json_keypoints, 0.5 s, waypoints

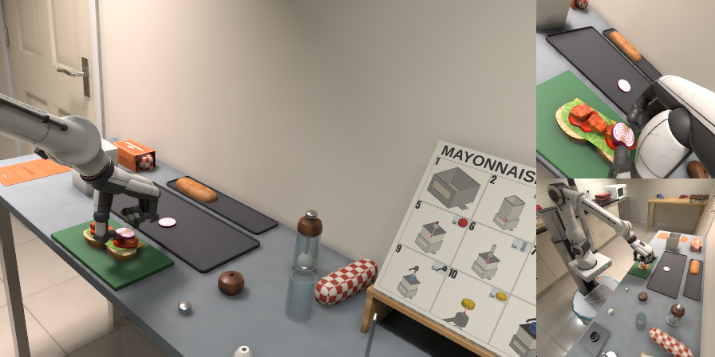R 517 209 59, -1 -1 -100, 93 36 -1, 28, tips 23 32 155, 23 101 157, 9 62 106, -14 57 94, -30 55 85. Base. Camera 176 -710 632, 57 72 -40, 80 -59 8
{"arm": {"points": [517.6, 211.0, 178.8, 494.5, 200.8, 59.1, 539.0, 218.1, 58.6], "thumb": [23.5, 32.4, 154.9], "index": [23.4, 101.1, 156.7], "middle": [8.6, 61.8, 105.6], "ring": [-13.9, 56.9, 93.9], "little": [-30.0, 55.3, 84.9]}, "base": [0.0, 0.0, 0.000]}

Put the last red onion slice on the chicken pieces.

{"arm": {"points": [593.5, 246.8, 187.5, 571.3, 235.0, 67.6, 615.4, 256.0, 67.4], "thumb": [23.3, 31.7, 155.4], "index": [23.4, 101.2, 156.6], "middle": [9.0, 61.8, 104.9], "ring": [-14.0, 56.8, 93.8], "little": [-29.6, 55.3, 84.9]}, "base": [0.0, 0.1, 0.000]}
